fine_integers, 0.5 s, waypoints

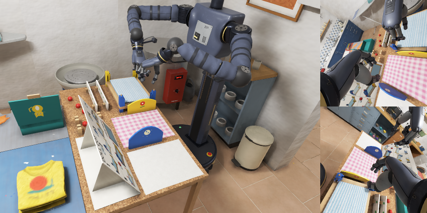R 498 -50 249, 0 -1 -100, 33 94 -1, 35, tips 15 22 124, 24 72 125, 6 72 125, -10 40 66, -21 39 60. L 572 127 320, 11 8 -99, -58 82 0, 36, tips 15 -22 124, 24 -72 125, 6 -72 125, -10 -40 66, -21 -39 60. Base. Camera 1133 907 859, -52 -62 -58, -81 58 11
49767,-4964,24873,-5305,-30947,87,3537,1515,2170,12415,2361,7229,12524,602,7185,12529,-977,4007,6591,-2145,3947,5966,57180,12738,32016,-9111,28711,601,3562,1522,-2170,12416,2361,-7228,12524,585,-7236,12492,-979,-4018,6616,-2145,-3910,5956,0,0,0

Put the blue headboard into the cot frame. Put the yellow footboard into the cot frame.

49489,-1819,13614,-2700,-31279,9,3549,1517,2178,12431,2359,7244,12522,599,7127,12515,-986,4016,6539,-2102,3946,5892,59963,19718,27393,-1639,29315,205,3576,1525,-2179,12432,2358,-7243,12522,583,-7188,12512,-981,-4024,6642,-2109,-3888,5969,-22,0,-1
